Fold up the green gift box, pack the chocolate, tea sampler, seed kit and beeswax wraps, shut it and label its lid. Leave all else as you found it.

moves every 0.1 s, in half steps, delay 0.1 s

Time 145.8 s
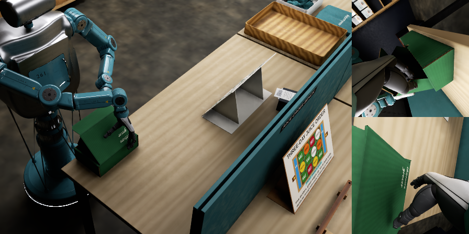C546 R449846544450578461584555503096t515488623i522606624m504607625e383788550 L444847581576521439563500578000t514464624i521452623m504451622e419827700

Li499512494
hold
Lt503484495i501508497m499505497
R498504502 L498500502t501496499i502503499m499501499
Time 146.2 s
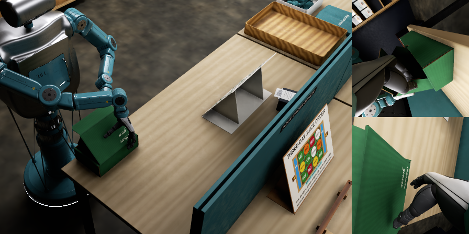C546 R449846544450578461584555503096t515488623i522606624m504607625e383788550 L444847581576521439563500578000t514464624i518452623m506451622e419826700

R497506505500498500500 L496498503t500501500i502500500m500499500
R497506505500496500500e498500490 L493498505t500501500i501499500m500499500
R499506504e496496493 L486496513t500502500i500498500m500498500
L469492529t501502500i500498500m500498500
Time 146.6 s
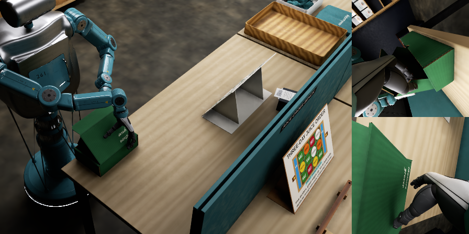C546 R448848545451578460584555504096t515488623i522606624m504607625e382788549 L442847582576521439563500578002t514467625i520450624m505449623e418826701

L464486546500504500500t501504499i500492500m500492501
L487484558504516501500t501503500i501491501m500491502
L513478555509526504500t500501500i501491501m499492502
L516470531516528507500t500499500m499495501
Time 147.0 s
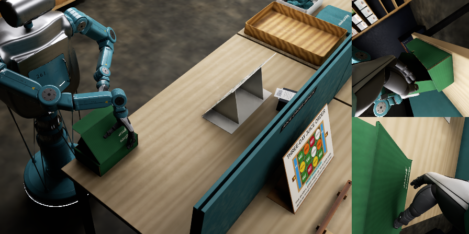C546 R448848545451578460584555504096t514488623i522606624m504607625e382788549 L439843593569524432571498571014t515470624i520441624m505440624e423814713

L509466513520526510500i501497501
R498500500t502500500 L505470507520520508500
L503476504518516507500
L500478502516516507500
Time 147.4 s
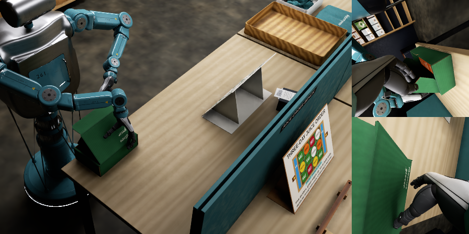C546 R448848545451578460584555504096t514488623i522606624m504607625e382788549 L439838595555538426581494558016t515469624i521438625m504438625e443794711

R500502500t502500500 L503478504516514507500
R500504500 L502480502513514506500
R498506500t503501500 L500480500511514506500e524454485
R498506500 L502480500513512506500
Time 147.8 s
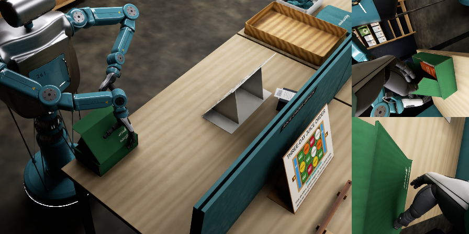C546 R448848545451578460583555504096t514487622i522606624m504607625e382788549 L439833595546548425587492548016t515469624i521438625m504438625e451781707

R498506500e498498492 L500480498514512507500
R498508502e496498493 L497478496516514507500
Rt504502501e499498494 L497478496516516507500e511474486
R500508500t504503501 L493476493518518507500
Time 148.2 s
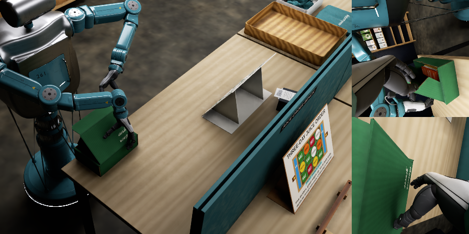C546 R448849546451577460583555504096t514487622i522606624m504607625e382788549 L439829595536558427592491538016t515469624i521438625m504438625e454773704

R498510500t504504501 L481474487520522510500
Rt504505501 L459478469520524510500
R500506500t504505501 L435492452520522510500
L421502442518518509500
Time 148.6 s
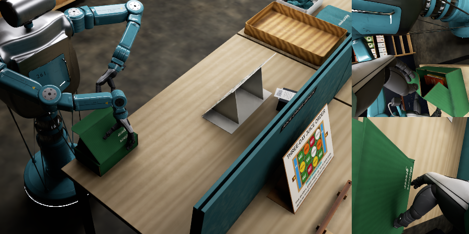C546 R447850546451577460583555504096t515489623i522606624m504607625e382788549 L429826589520571432597493521016t515469624i521438625m504438625e461772691

L418506439514516507500
L438514453509512506500
L471526477505506503500
L497534495e501510485
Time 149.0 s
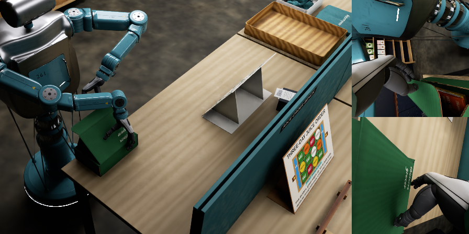C546 R447850546450577460583555504096t515490623i522606624m504607625e382788549 L416830580511577437599496512016t515469624i521438625m504438625e465774673

L504536499
L509536494
R500502500500500498500 L514538489t501501501
L523536483
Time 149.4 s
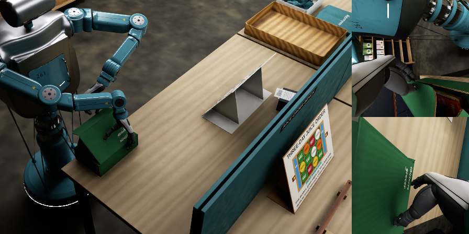C546 R447850546451578460583555504096t516490623i522606624m504607625e382788548 L418837578511577437599496512015t515467624i521438625m504438625e465777672

L528530478
L531524473t500503501
R502502500504504497500e501492494 L533518471t499504501
R500504500507510496500e497494486 L524516479t498505501
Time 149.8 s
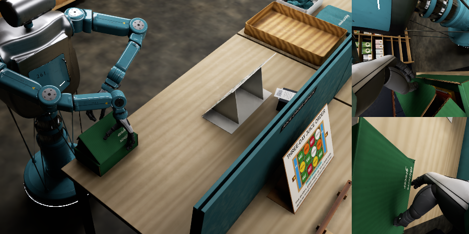C546 R447851546451578461584554504096t515490623i522606624m504607625e382788548 L424843574511577437599496512013t517466624i521438625m504438625e464781668

R498506500513520493500 L510518490t498506501
R496508503519526492500 L500520498t497506501
R496510503520526490500t506502500e488502470 L498520502t497507501
R497512505518526488500t508502500 L496522503t496507501
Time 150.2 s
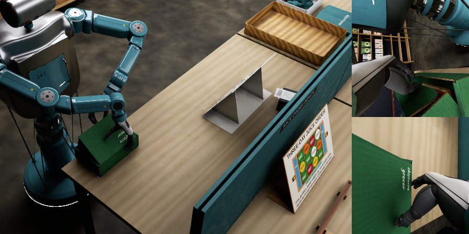C546 R447852546450584479586550497096t511490622i522606624m504607625e380788543 L425847573511577437599496512014t517467624i521438625m504438625e464784668

R495512505516526487500 L495522505
R495512507516526487500t510501501e478508460 L493522505
R495512505514524487500t511501501e478504462 L493522505t496505501
R495510505510518490500 L495516503
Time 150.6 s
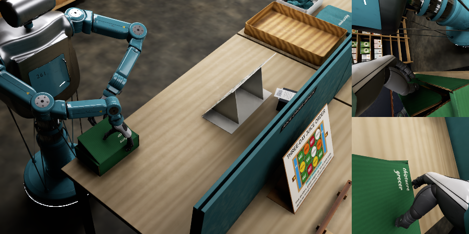C546 R446853547455589496589544487096t514490622i522606624m504607625e376789536 L423852574511577437599496512017t516470625i521438625m504438625e463786668

Rt510502501 Lt495504500
R499506504501504496500
Lt495503500
R499506504
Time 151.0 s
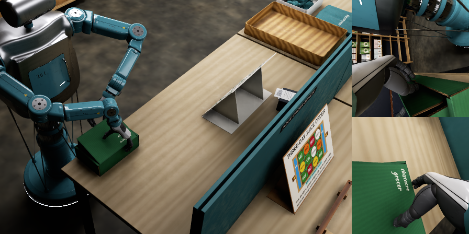C546 R446854548457590500589542485096t516489622i522606624m504607625e375789534 L423853575511577437599496512017t516470624i521438625m504438625e463787668

R499506504 Lt495503500
hold
Lt495502500
Rt507503500
hold
hold
Rt506502500
Rt505502500
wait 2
Rt504502501
R501506504499504496500 L500500502t497503501
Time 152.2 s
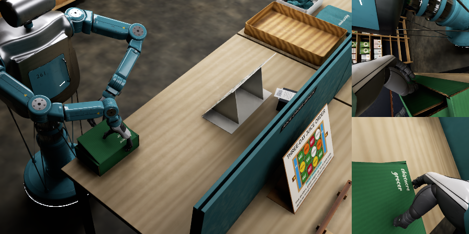C546 R446854548457590500589542484096t517489622i521606624m504607625e375789534 L423853575511577437599496512016t515469624i521438625m504438625e463787668

R501510506500508492500 L496504513500504498500
R502512508500510488500 L496500523502502500500e503488514
R501508506498508490500 L504480522508490498500
L513460516514476497500t499502500
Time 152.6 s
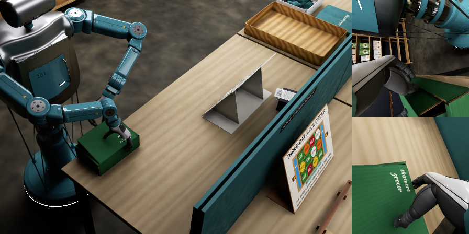C546 R446855549462593502591537480096t516489622i522606624m504607625e373791532 L423852579513578439599495514018t512471625i521438625m504438625e464784670

Rt504503500 L517452513516472497500t502499500
L516454511516470497500
Rt503503500 L518462507516470499500t503498500
L520472500516470501500
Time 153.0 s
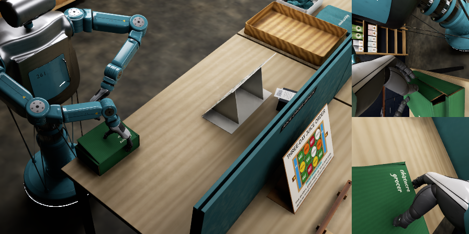C546 R446855549463593502591537479096t517490622i522606624m504607625e373791532 L427843581526584453593490534017t514470625i521438625m504438625e465776672

L519486492515470505500
L518496488516470507500
L520504486516470507500
L519506482516472507500
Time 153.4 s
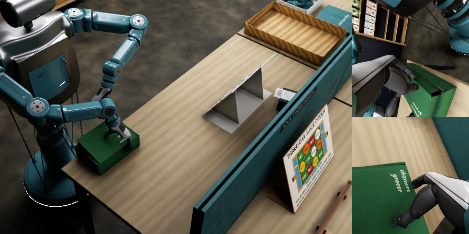C546 R446855549463593502591537479096t517490622i522606624m504607625e373791532 L431842580532590470584488553016t515469625i521438625m504438625e465775668

L519510482516472509500
R500506502499502496500t502502500 L515514485512476508500
R498510502500506488500 L509530492507486505500
R496512503499508484500 L504542497e498516488
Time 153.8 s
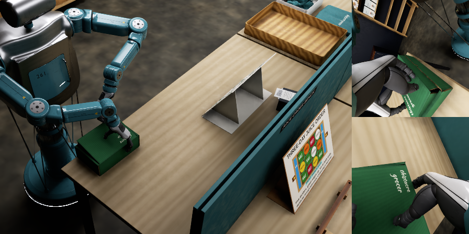C546 R446856549466594503591534478096t518491622i522606624m504607625e372792531 L434846577531594483575487565016t515469625i521438625m504438625e465777663

R496508503498506488500t501501500 L500536500e498512492
R500502500 L500524500i500499500
Rt498498501 L502520500
Rt497496501 L502520500
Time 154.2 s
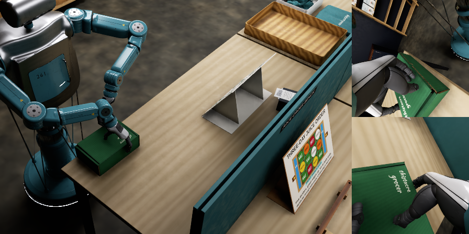C546 R446857549471596502592529475096t518491622i522606624m504607625e370793529 L434852577530594484575487565016t515469625i521439625m504438625e465779661

L500520500i499498500
R500496500
R502480500 L500490500i500497501
R504464497 L502470500
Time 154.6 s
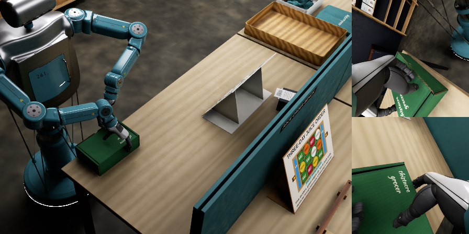C546 R446855549471596502592529475096t516488623i522606624m504607625e370793528 L434853577531594484575487565017t515469625i521437625m504438625e465780661

R505458495 L502460500i500500501
R503464495 L500464500i500501500
R502480498 L500478500
R502494500
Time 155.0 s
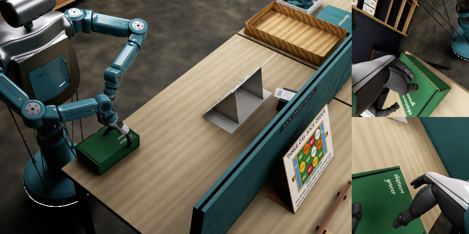C546 R447848549471596502592529475096t516488623i522606624m504607625e370789527 L435846577531594484575487565017t515469625i521437626m504438625e465777662

hold
hold
hold
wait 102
R464496474496500493500t500508501i500494501m501497500 L529502535489490506500t500501500i500499500m500498501
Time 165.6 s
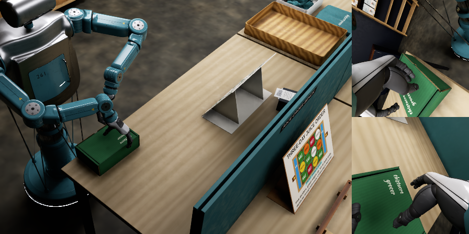C546 R447848549471596502592529475096t516488623i522606624m504607625e370789527 L435846577531594484575487565017t515469625i521437626m504438625e465777662

R429494449491500484500t500513501i500487501m501492500e420502418 L561502571478482513500t500507500i500493500m500492501
R413494440488502480500t499516501i500484501m500488500e401500412 L572502588474478515500t500512500i500488500m500487501
R415494441488502480500t499514500i500487500m500488500 L570502586475478517500t500515500i500485500m500485500
R417498439490502482500t500514500i500487500m500488500 L569504582475480517500
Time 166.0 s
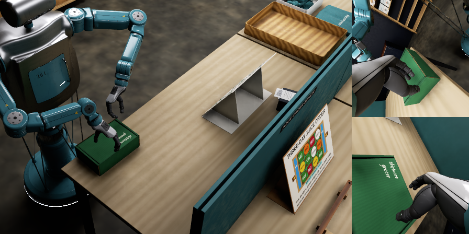C546 R431847537485599495595513472074t515504624i521589625m504595625e351790510 L448847594523593471564507576039t515479625i521426626m504426626e461776690

R419496441491502484500t500513500i500487500m500488500 L571502578474480515500t500506499
R422496446489502484500t500513500i500487500m500488500 L566502575476480515500
R424496448489502484500t500511500i500488500m500488500 L563504573478480514500e452516567
R441498459491500487500t500508500i500495500m500488500 L550502557482484510500e463510548
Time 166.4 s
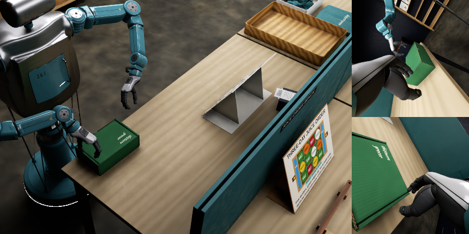C546 R414846524498599487596498470043t515519624i521574625m504580625e328791501 L462847609518589459550528582050t515485624i521421626m504421626e450778708

R462500473495500493500t500501500i500496500m500489500 L533502540487490507500
R476500482497500496500t500502500i500498500m500495500 L521502524491494504500
R478498484497502496500t500499500i500499500m499500500e473490495 L518502519493494504500
R478500484497500495500t501507499i500495499m500499499 L516500521495494505500
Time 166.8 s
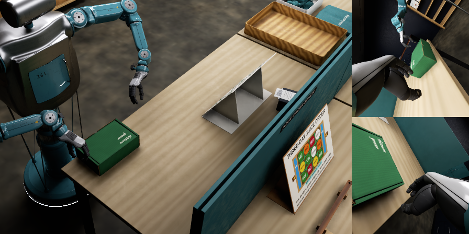C546 R408846519502599484595493470034t515522624i521570625m504572625e319789500 L468847616517586453544536582050t515485624i521421626m504421626e447778713

R478498484497500495500t500501500i500499500m500498500 L516500521495496505500
R479500486497500496500t500506499i500496499m500497499 L516502519493496504500
R480498484497502496500t500499501i500502501m500500501 L518502519493494504500
R476498482497502495500m500499500 L519504523493494505500
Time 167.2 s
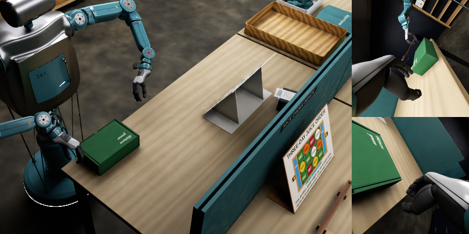C546 R403845516506598481595489470027t515527624i521567625m504570625e312789499 L472847620516584449539542582050t515485624i521421626m504421626e445779715

R469498480496500493500 L524500528491492506500
R467500478496500493500t500499500m500499500 L527500531491492506500
R469500478495500493500 L527502533491492506500
R469500478495500493500 L527502531491492506500
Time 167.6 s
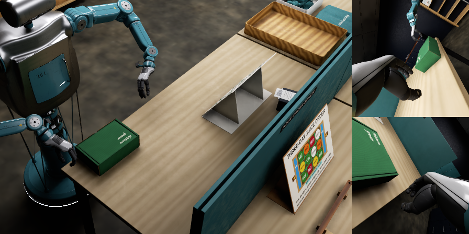C546 R397845511511597478594482470030t515524625i521569626m504569625e302787500 L477847626515582444533549581050t515485624i521421626m504421626e440784718

R474498483497500495500 L535496542489486508500
R488500490 L551484561486478513500
L547468560493476516500e464512523
L525446536507478513500e475476527
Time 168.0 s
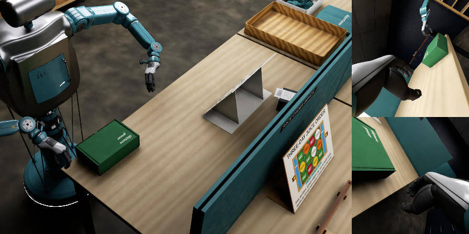C546 R394845509514596477593480471030t515524624i521569626m504569625e298786500 L486844638516579441517557580050t515485624i521421626m504421626e434789722

R500500500 L502428508518480511500e478454531
L485418487526484509500e479456527
L475414476528484507500e484462520
L467416466518480507500e483476516
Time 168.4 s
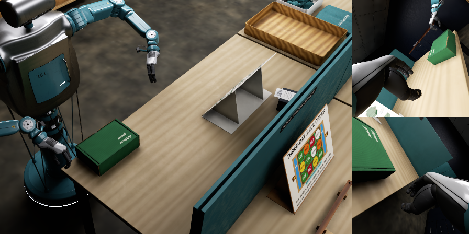C546 R394845509514596477593480471030t515524624i521569626m504569625e298786500 L484827637517589458502543590050t515485624i521421626m504421626e429779728

L459424459506476509500e482494512
L472450471501480506500e487502507
Le495502503
hold
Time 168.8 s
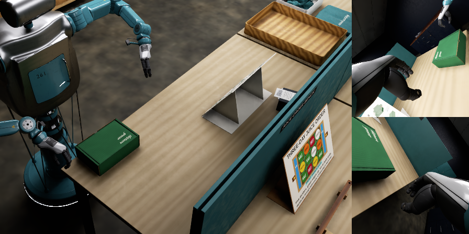C546 R393845509514596477593480471030t515524624i521569626m504569625e298786500 L478817632519591463489539591050t515485624i521421626m504421626e427778729

hold
L500500500
hold
B500501500
B500505498
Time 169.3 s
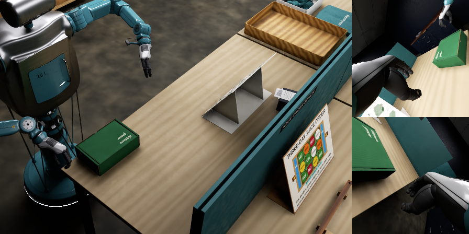C546 R394845509514596477593480471030t515524624i521569626m504569625e298786500 L478817632519591463489540591050t515485624i521421626m504421626e427778729

B499510494
B498516491
B498522489
B497528486
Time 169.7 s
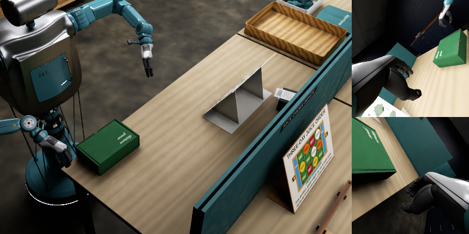C546 R394845512513596477593480469030t515524624i521569626m504569625e298786507 L481817633518591463491539591050t515485624i521421626m504421626e433778733

B497533483
B496538481
B496543479
B496547476
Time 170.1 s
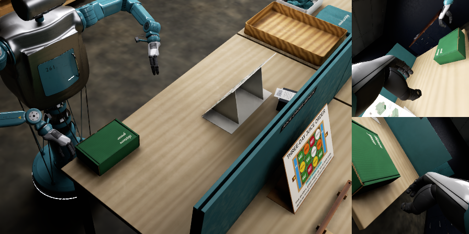C546 R397845522512596476591480464030t515524624i521569626m504569625e301786523 L490817638516591462496539592050t515485624i521421626m504421626e449778741

B496551473
B495555472
B495559470
B495562468
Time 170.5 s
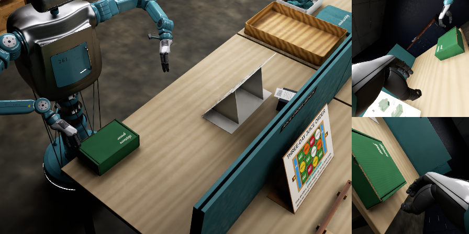C546 R402845537510596475588480456030t515524624i521569626m504569625e307786547 L505817645512591460504539592050t515485624i521421626m504421626e473778751

B495564467
B495566466
B495568465
B495570464
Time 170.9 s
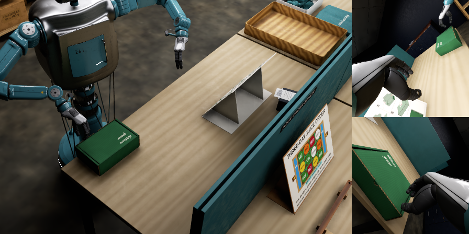C546 R409845555507596474583480447030t515524624i521569626m504569625e316786575 L523817651508591459513539591050t515485624i521421626m504421626e503778760

B494571464
B494571464
B495571464
B495571464
